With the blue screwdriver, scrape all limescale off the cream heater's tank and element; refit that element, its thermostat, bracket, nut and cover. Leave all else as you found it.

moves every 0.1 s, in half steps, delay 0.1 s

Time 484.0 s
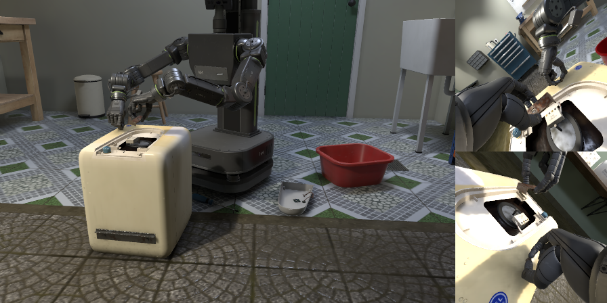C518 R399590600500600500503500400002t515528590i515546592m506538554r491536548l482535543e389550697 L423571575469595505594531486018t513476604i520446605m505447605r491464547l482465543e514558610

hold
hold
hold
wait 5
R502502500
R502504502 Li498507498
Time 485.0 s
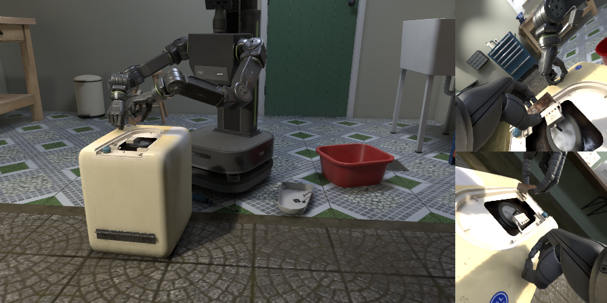C518 R399590600500600500503500400002t515528590i515546592m506538554r491536548l482535543e389550697 L423571575469595505594531486018t513476604i520446605m505447605r491464547l482465543e514558610

hold
hold
R500502500t501503499i501496498
Rt500501500i500499500
Rt500499500i500501500
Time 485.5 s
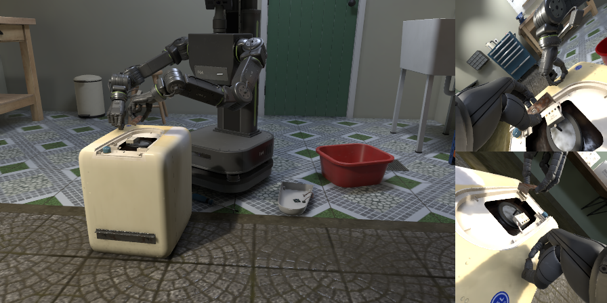C518 R399590600500600500503500400002t515528590i516546592m506538554r491536548l482535543e389550697 L423571575469595505594531486018t513476604i519446605m505447605r491464547l482465543e514558610

Ri500502500
Rt500497500i500503500
Rt500497500i499503500
Rt500494501i499507500m500500501r500500501l500500501
Rt500496500i499507500m500499504l501498502
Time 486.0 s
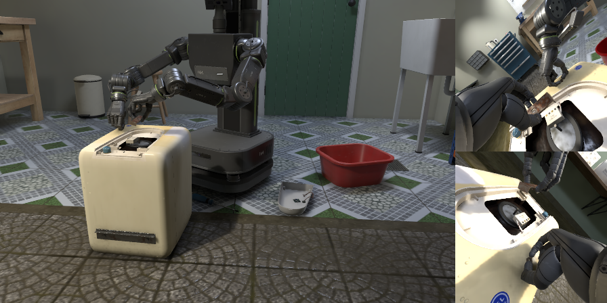C518 R399590600500600500503500400005t514525590i515549592m506538554r491536548l482535543e389551697 L423571575469595505594531486018t513476604i519446605m505447605r491464547l482465543e514558610

Rt500499500m500500505r501497503l500498504
Rm499500505r500498503l500499504
Rm499500504r500499502l500500503
Rr500500502
Rl501500501
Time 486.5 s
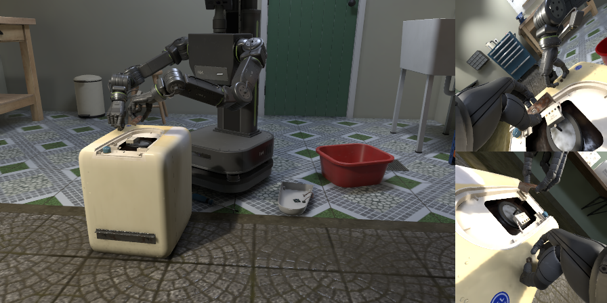C518 R399590600500600500503500400011t514523590i514556592m505537561r492534552l482533548e389551697 L423571575469595505594531486018t513476604i519446605m505447605r491464547l482465543e514558610

Rm500500501r500500502l500500501
Rr500500502l500500501
Rl500500501
Rr500500502
Rr500500501
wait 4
R502486502 L500514502500504500500
R500472500 L498532502500506500500t500486496m501507497
R498448498496502504500 L498546502500510500500
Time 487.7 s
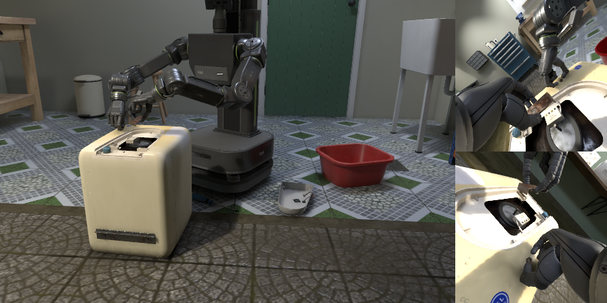C518 R399590600500600500503500400011t514523590i514556592m505537562r492534555l482533550e389551697 L423572575469595505594531485018t513476604i519446605m505447605r491464547l482465543e514558610

R497434492489504507500 L498552502500510500500
R492440481481510512500e492484499 L498552502498510500500
R490456469470514517500e496494502 L498550502498510502500
R486474460463516522500e504508500 L498536502i500506499
R486484460463516522500
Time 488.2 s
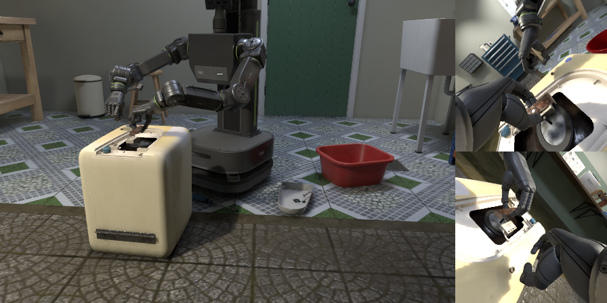C518 R397580596493599490498490401011t514523590i514556592m505537562r492534555l482533550e387548697 L422582576470595507593531479017t512476604i519447605m506447605r491464547l482465543e512559612

R491488471472512517500 L500508502500502500500
R496492483
R499496494491504505500
hold
hold
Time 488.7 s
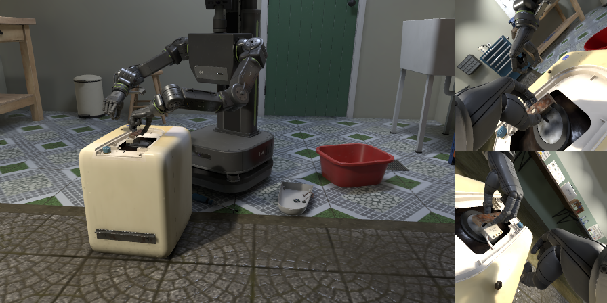C518 R396578591484596476493475403011t514523590i514556592m505537562r492534555l482533550e389550697 L422584576469595507592531478017t512476604i520447605m506446605r491464547l482465543e512559613

Lt502486496i499506498m499507497
hold
hold
hold
hold
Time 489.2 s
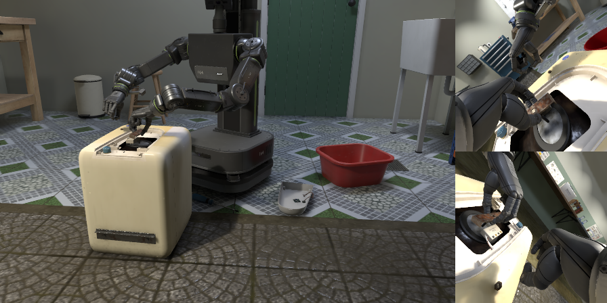C518 R396578591483596476493474404011t514523590i514556592m505537562r492534555l482533550e389550697 L422584576469595507592531478017t512476604i520447605m506447605r491464547l482465543e512559613

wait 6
L504504504500492500500t503486496
L505512507500484500500
L505518507500484500500
L504520504
hold
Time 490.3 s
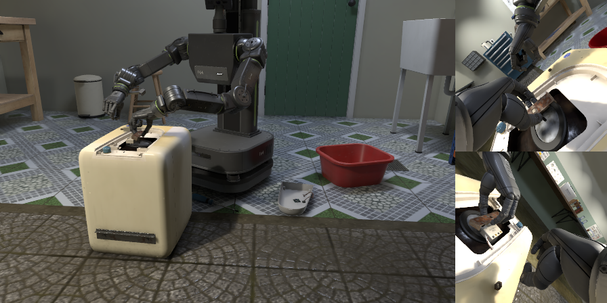C518 R396578591483596476493474404011t514523590i514556592m505537562r492534555l482533550e389550697 L422586576469595505594531484018t514477604i520446605m506447605r491464547l482465543e514562614

hold
hold
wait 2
L500500500
L498502500
L498504500t500486496m499506498
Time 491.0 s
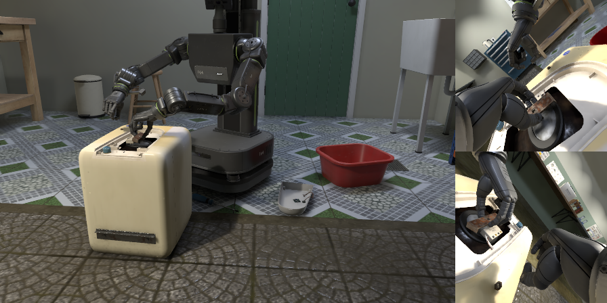C518 R396578591483596476493474404011t514523590i514556592m505537562r492534555l482533550e389550697 L422588576469595505594531485018t514477604i520446605m506447605r491464547l482465543e514563614

L498504500
L500504500
hold
hold
hold
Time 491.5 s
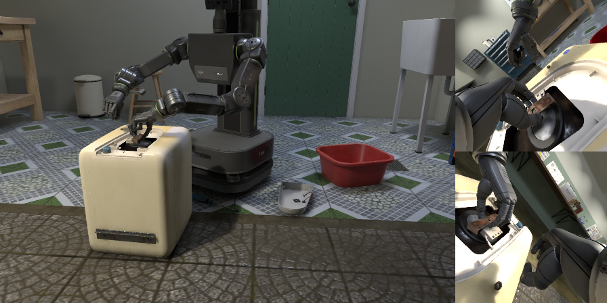C518 R396578591483596476493474404011t514523590i514556592m505537562r492534555l482533550e389550697 L422589576469595505594531485018t513476604i520446605m505447605r491464547l482465543e514563614

hold
hold
L502502500
L502502500
L502504500
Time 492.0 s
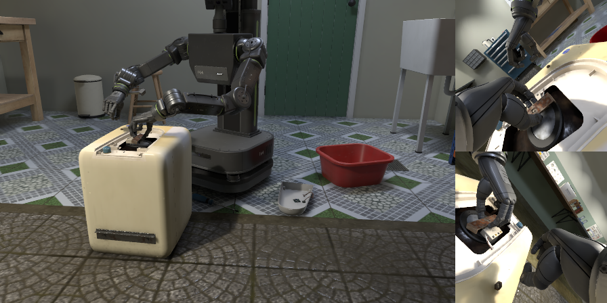C518 R396578591483596476493474404011t514523590i514556592m505537562r492534555l482533550e389550697 L422589576469595505594531485018t513476604i520446605m505447605r491464547l482465543e514563614

L502504502
L500504502
hold
hold
L502504500
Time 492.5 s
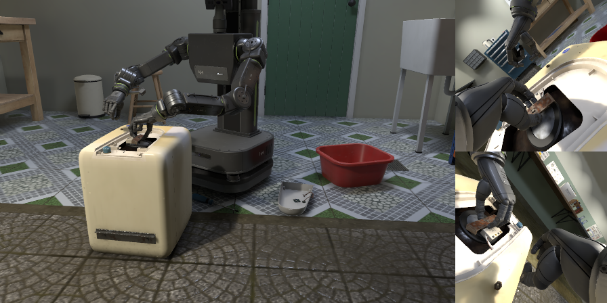C518 R396578591483596476493474404011t514523590i514556592m505537562r492534555l482533550e389550697 L422590576469595505594532485018t513477604i520446605m505447605r491464547l482465543e514563615

hold
hold
L502504502501500506500
L502504500503500512500
L502504500503500512500
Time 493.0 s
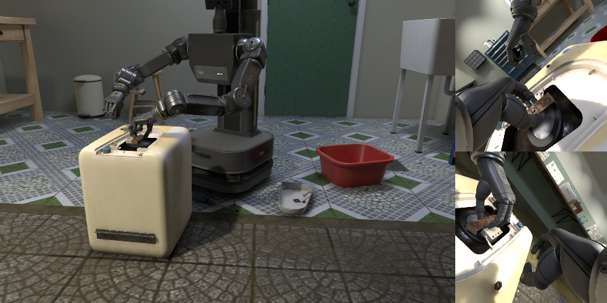C518 R396578591483596476493474404011t514523590i514556592m505537562r492534555l482533550e389550697 L422590576467594505593533485018t513476604i520446605m505447605r491464547l482465543e514563615

hold
hold
L502502502500500502500
hold
hold
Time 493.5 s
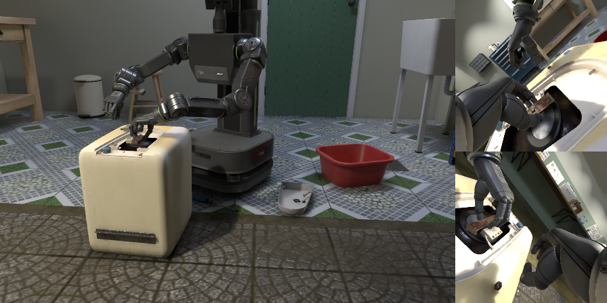C518 R396578591483596476493474404011t514523590i514556592m505537562r492534555l482533550e389550697 L422590576463593506591538485018t513476604i520446605m505447605r491464547l482465543e515565616

Lt500486496m500505499
hold
hold
hold
hold
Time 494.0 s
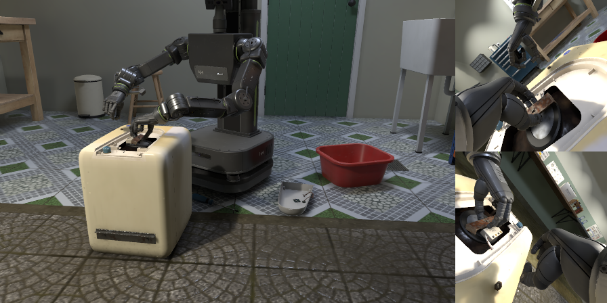C518 R396578591483596476493474404011t514523590i514556592m505537562r492534555l482533550e389550697 L422590576462592506591538485018t512476604i520446605m505446605r491464547l482465543e515565616

hold
Lt501489497i500505498m500505499
Lt500496499i500502499m500502499
Lt500501500i500499500m500499500
Lt500501500
Lt500502500i500498500m500498500
Lt500502500i500497500m500497500
